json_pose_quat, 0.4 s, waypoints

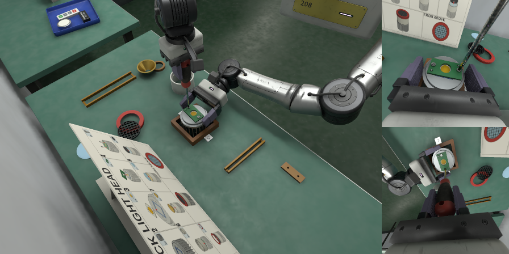R 546 -221 1060, 0 0 -100, 93 -37 0, 32. L 547 -197 889, 95 -17 -26, -18 -98 0, 87. Base. Camera 940 120 1537, -43 -37 -82, -57 82 -7
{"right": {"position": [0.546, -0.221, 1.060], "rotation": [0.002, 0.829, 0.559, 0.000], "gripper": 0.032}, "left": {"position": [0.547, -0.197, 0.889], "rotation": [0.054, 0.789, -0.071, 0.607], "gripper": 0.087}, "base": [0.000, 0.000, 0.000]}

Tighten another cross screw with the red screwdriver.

{"right": {"position": [0.546, -0.221, 1.066], "rotation": [-0.001, 0.613, 0.790, 0.004], "gripper": 0.000}, "left": {"rotation": [0.055, 0.789, -0.072, 0.607], "gripper": 0.077}}
